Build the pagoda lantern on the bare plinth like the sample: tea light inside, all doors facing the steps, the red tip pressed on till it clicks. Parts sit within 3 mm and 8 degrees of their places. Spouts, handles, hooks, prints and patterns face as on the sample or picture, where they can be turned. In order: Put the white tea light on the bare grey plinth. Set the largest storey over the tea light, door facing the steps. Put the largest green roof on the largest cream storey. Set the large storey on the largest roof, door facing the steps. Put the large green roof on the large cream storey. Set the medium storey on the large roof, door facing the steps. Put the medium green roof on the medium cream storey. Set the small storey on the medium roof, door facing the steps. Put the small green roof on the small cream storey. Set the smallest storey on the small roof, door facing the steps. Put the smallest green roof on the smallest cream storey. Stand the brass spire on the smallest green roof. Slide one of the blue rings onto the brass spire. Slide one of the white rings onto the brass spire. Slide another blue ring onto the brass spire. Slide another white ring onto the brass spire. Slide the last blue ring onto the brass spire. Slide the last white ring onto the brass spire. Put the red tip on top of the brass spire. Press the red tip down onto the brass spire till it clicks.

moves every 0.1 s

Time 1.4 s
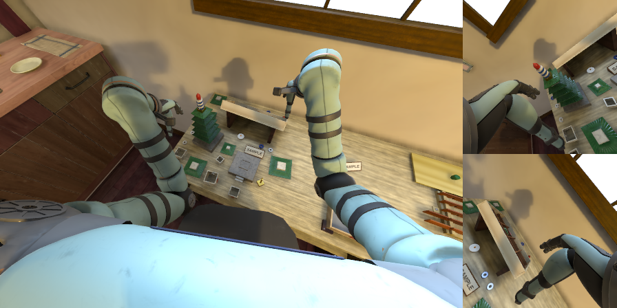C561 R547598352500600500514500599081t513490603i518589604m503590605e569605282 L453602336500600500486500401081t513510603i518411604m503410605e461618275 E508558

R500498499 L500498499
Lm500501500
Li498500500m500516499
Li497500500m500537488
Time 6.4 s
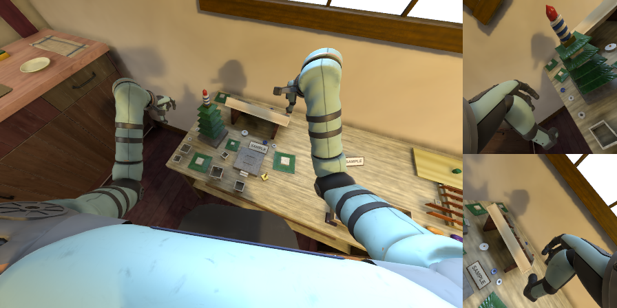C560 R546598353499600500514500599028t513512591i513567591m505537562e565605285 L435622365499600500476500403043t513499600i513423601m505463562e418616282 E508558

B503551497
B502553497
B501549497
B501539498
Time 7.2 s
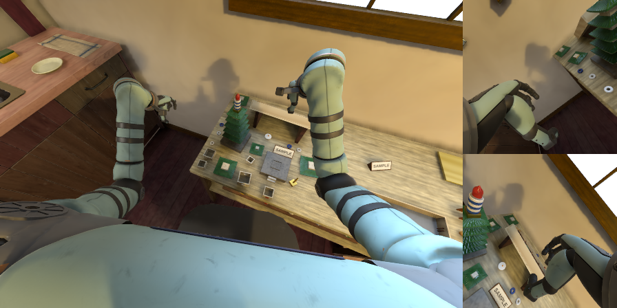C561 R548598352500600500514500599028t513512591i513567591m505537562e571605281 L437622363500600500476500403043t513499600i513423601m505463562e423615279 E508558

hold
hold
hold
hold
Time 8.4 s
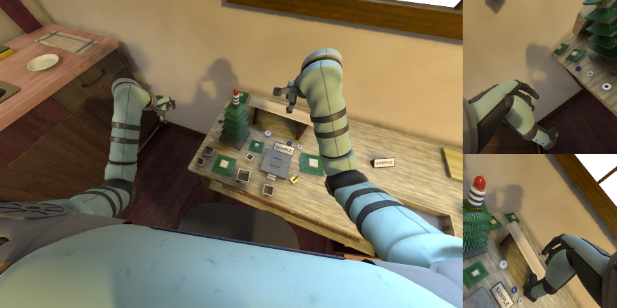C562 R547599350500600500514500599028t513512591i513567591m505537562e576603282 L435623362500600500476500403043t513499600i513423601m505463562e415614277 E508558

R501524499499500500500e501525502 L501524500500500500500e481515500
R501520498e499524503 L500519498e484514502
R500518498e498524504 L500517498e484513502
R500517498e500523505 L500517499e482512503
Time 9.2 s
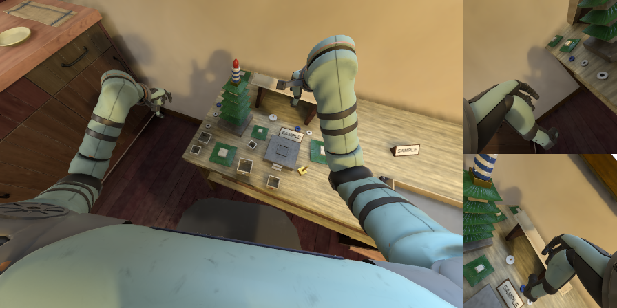C566 R545596342500600499513501599028t513512591i513567591m505537562e576603277 L434620353499600500476499403043t513499600i513423601m505463562e397603270 E508558

L500496498
hold
R501499498
R501500500 L502500499
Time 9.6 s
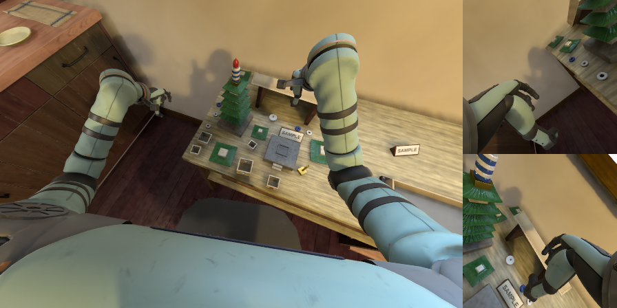C565 R545595342500600500513500599028t513512591i513567591m505537562e576603278 L434620354500600500476500403043t513499600i513423601m505463562e396603271 E508558

R501507504500498500500 L508498494
R501515507500495499500 L517494487
R500521508500490497500 L529491479
R500524510500486496500 L538488473
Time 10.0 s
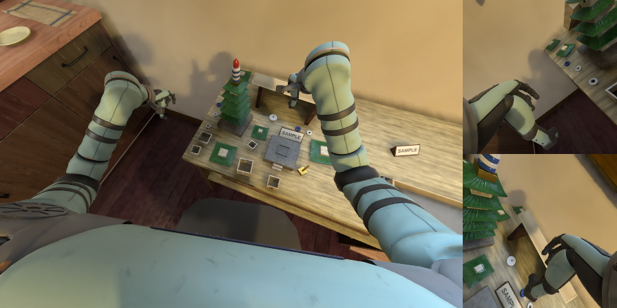C565 R545602345503600499505501600028t513512591i513567591m505537562e581602276 L441618348500600500476500403043t513499600i513423601m505463562e397604270 E508558

R501525511501484495500 L542487471
R501526512501483495500 L543488470
R500526512501483496500 L544490469
R500526512501483496500 L544493469e525511510
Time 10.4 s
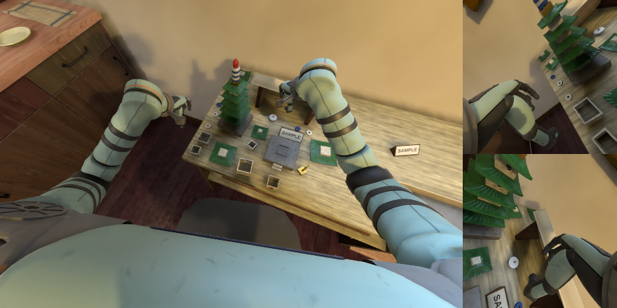C565 R545613351510599502481500598028t513512591i513567591m505537562e587601275 L460614336499600500476500403043t513499600i513423601m505463562e403606274 E508558

R499527512502483495500 L544497469e530514507
R500527511503483495500 L544502469e533515504
R500526510503482496500 L543506469
R500526510502482496500 L543510469
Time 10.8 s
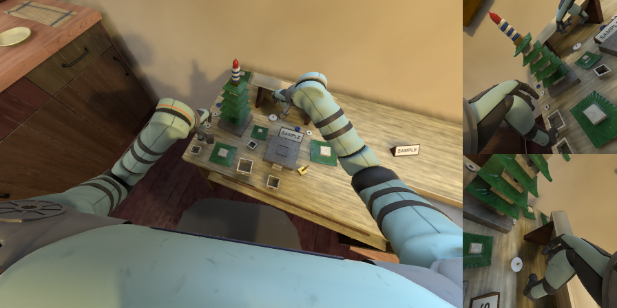C565 R545626356517598508456500590028t513512591i513567591m505537562e589600274 L479615323500600500476500403043t513499600i513423601m505463562e417613276 E508558

R500525510503485496500 L542514470
R499524508503487497500 L541517471500501499500
R499519505502492498500 L540519471
R500513502501496499500 L539521472e523507493
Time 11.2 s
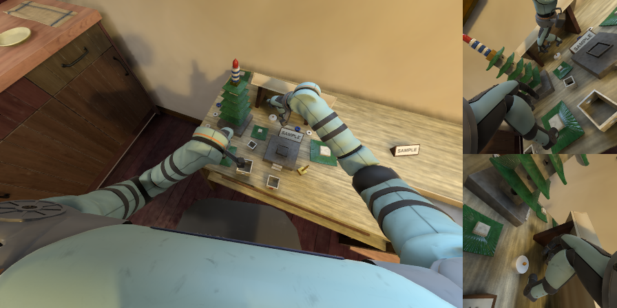C565 R545635360519597514440500580028t513512591i513567591m505537562e589600274 L495621312500600500476500403043t513499600i513423601m505463562e431618271 E508558

R500507500 L535521474e519504497
L529520478e514502498
L518516486e507501500
R499498499 L508512493e500499502
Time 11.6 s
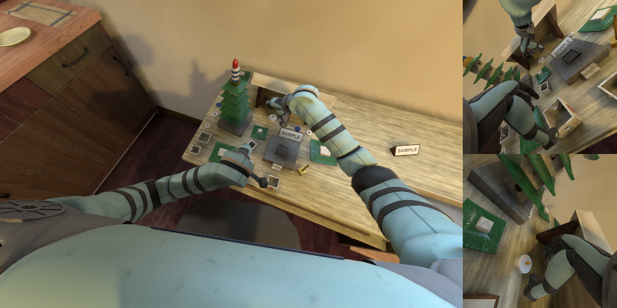C565 R545638361520597515439500579028t513512591i513567591m505537562e589601274 L510631301500600500476500403043t513499600i513423601m505463562e437620270 E508558

L502506497e498499503
hold
hold
hold
L500499499
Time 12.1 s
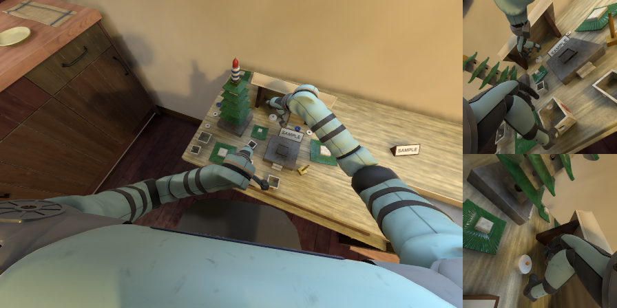C565 R545638361520597515439500579028t513512591i513567591m505537562e589601274 L511633301500600500475500403043t513499600i513423601m505463562e437620270 E508558

hold
R498499499
hold
hold
hold
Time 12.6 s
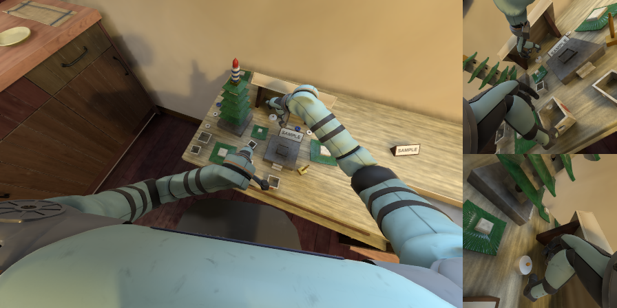C565 R545638361520597515439500579028t513512591i513567591m505537562e589601274 L511633301500600500475500403043t513499600i513423601m505463562e437620270 E508558

R499505500
R498511500
R499515500
R499515500
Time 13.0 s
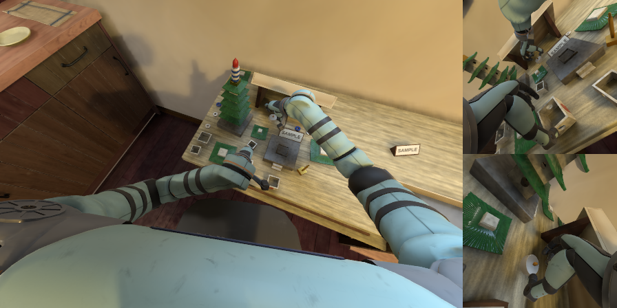C565 R544644361520597515439500579028t513512591i513567591m505537562e587602273 L511633301500600500475500403043t513499600i513423601m505463562e437620270 E508558

R499511499
R500507499
R500503499
hold
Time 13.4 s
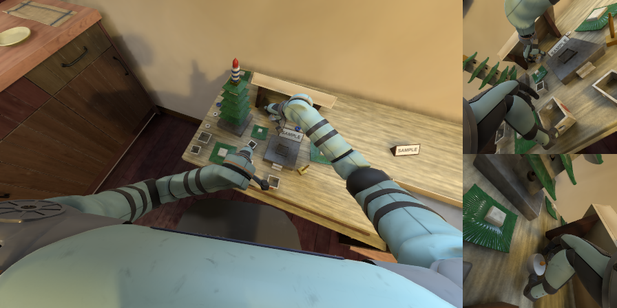C565 R544647361520597515439500579028t513512591i513567591m505537562e586603273 L511633301500600500475500403043t513499600i513423601m505463562e437620270 E508558

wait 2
Rt501506499i501495500
R499499499
R499500499t500505500
Rt500502500i500495500
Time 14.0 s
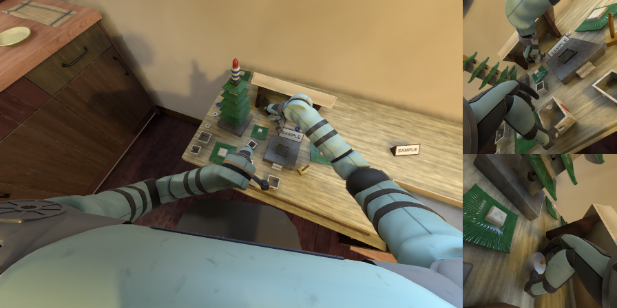C565 R544647361520597515439500579021t514516590i514563591m505537562e586603273 L511633301500600500475500403043t513499600i513423601m505463562e437620270 E508558

R500499499t499500500
Rt500498500i500498500
Rt500501500i501497499m500500498
Ri500498499m500500497
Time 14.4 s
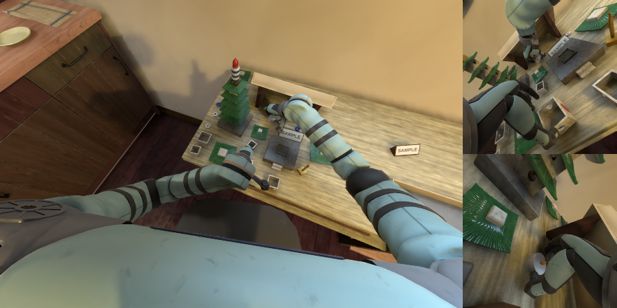C565 R544647361520597515439500579021t513515590i514560591m505537562e586603273 L511633301500600500475500403043t513499600i513423601m505463562e437620270 E508558

R500497499t500504499i500497499
R500490498t500504499i500496499m500500497
R500480496m500500497
R501472484
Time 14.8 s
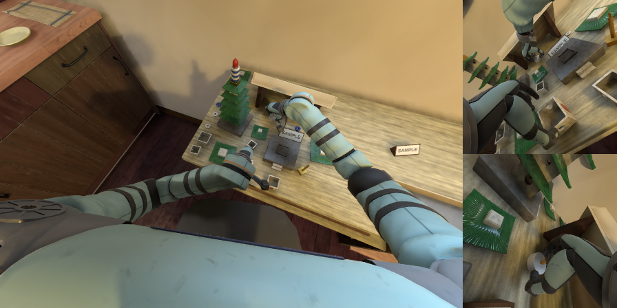C565 R544645361520597515439500579019t514517590i514560591m505537558e588602273 L511633301500600500475500403043t513499600i513423601m505463562e437620270 E508558

R502469469m500500497
R504474456i501495499
R505483448t501504499i501494499m500500498
R505489444t501505499i501493498m500501498
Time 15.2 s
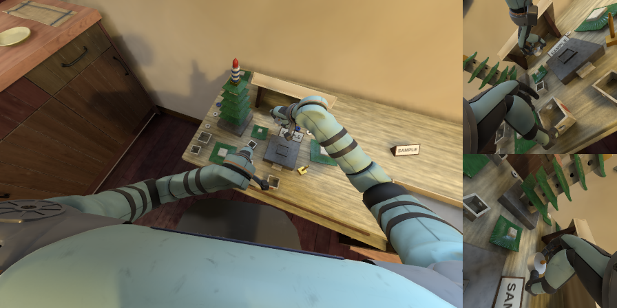C565 R546633343519597516439499579018t514518590i514560591m505537555e597605262 L511633301500600500475500403043t513499600i513423601m505463562e437620270 E508558

R505494444
R504498449t500506499m500501498
R503501456
R502505471t500505498
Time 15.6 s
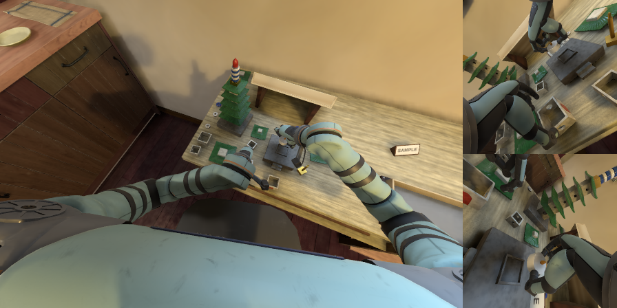C565 R548632324519597516439499579019t514517591i514560591m505538553e604607246 L511633301500600500475500403043t513499600i513423601m505463562e437620270 E508558

R501507485i501494498
R500505494499500500500t500503499i501495499
Rt499501499i500497499m500499501
Rm500499502
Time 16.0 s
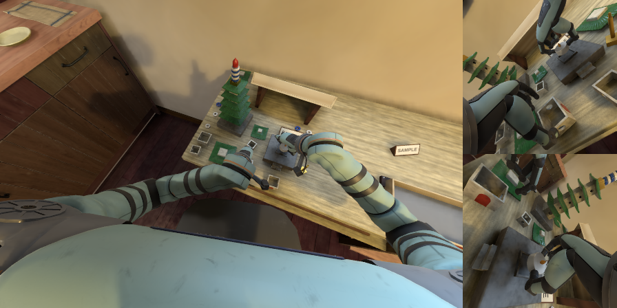C565 R549635318519597515439500579019t514518591i514560592m505538553e605608243 L511633301500600500475500403043t513499600i513423601m505463562e437620270 E508558

Rm500499503
Rm500500503
R499500499t500501500
R499502500
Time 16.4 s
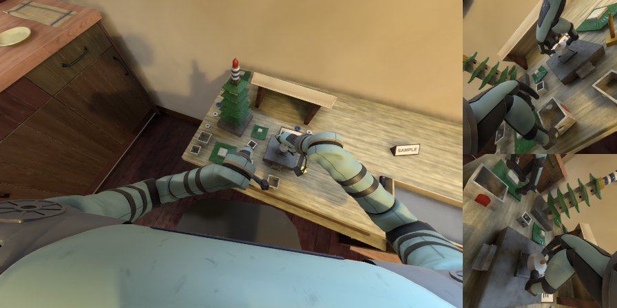C565 R549635318519597515439500579019t514518590i514560592m505537556e605608243 L511633301500600500475500403043t513499600i513423601m505463562e437620270 E508558

Rt500502500
R500500499
hold
hold
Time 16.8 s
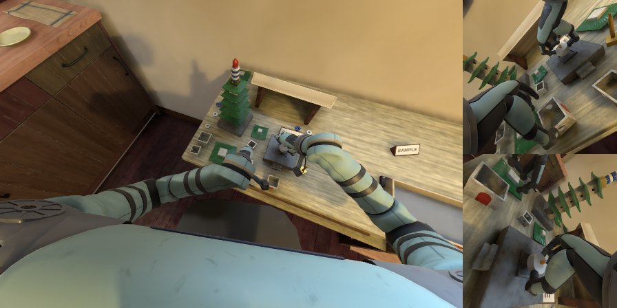C565 R549636318519597515439500579019t514517591i514560592m505537556e605608242 L511633301500600500475500403043t513499600i513423601m505463562e437620270 E508558

R500500500 L499505500
R500502500500500501500 L499512501
R500504499 L498515501500499500500
R499505499 L499515499
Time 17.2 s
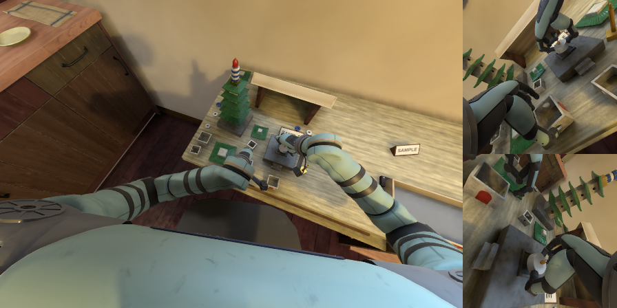C565 R549637318518597515439499579019t514517591i514560592m505537556e605608242 L511638301500600500476500403043t513499600i513423601m505463562e435619271 E508558

R499505499 L499511499
R499505499 L499507499
R500504499 L499503499
R500503499
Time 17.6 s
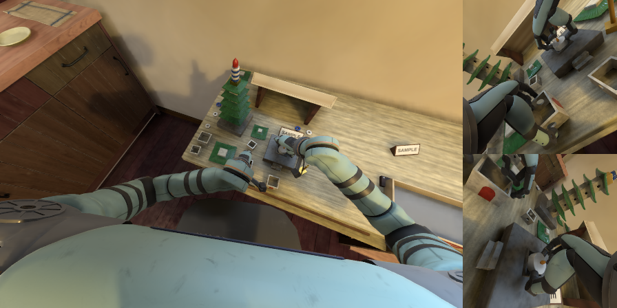C565 R549640318518597515439499579019t514517591i514560592m505537556e605609241 L510642301500600500476500403043t513499600i513423601m505463562e433619272 E508558

hold
R499499500
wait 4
L499499500
hold
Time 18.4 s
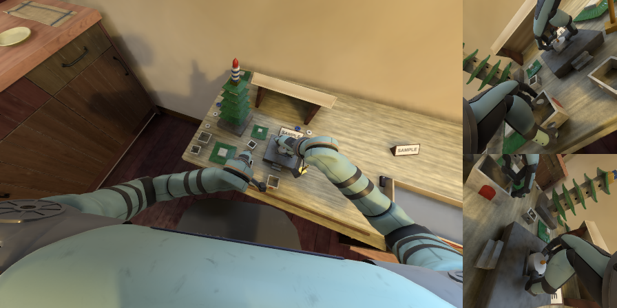C565 R549640318518597515439499579019t514517591i514560592m505537556e604609241 L510642301500600500476500403043t513499600i513423601m505463562e433619272 E508558

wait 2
Rt500501500i500498500 L499499499t500496495i500505494
Rt499500500i500499500 L499500499t500495494
Rt500499500i500501500 Lt500495494i500504494
Rt500498500i500502500 L499500500t500496495i500504495e499497504
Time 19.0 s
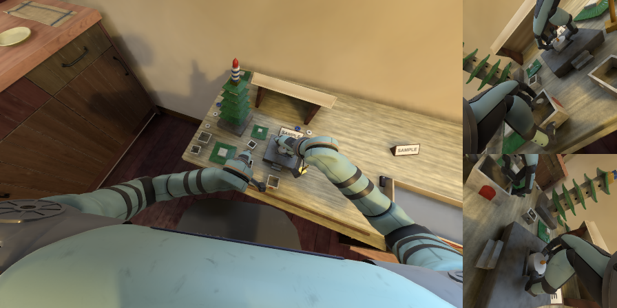C565 R549640318518597515439499579020t513517591i514561592m505537556e605609241 L510642301500600500476500403036t513494595i513428595m505463562e433619272 E508558

Rt500497500i500503500 Lt500496496
Rt500497500i500503500 Lt500499501i500502500
Rt498496500i499505500 Lt500496502i501505501m500500498
Rt498496500i499505500 Lt500492502i501510500m500500497
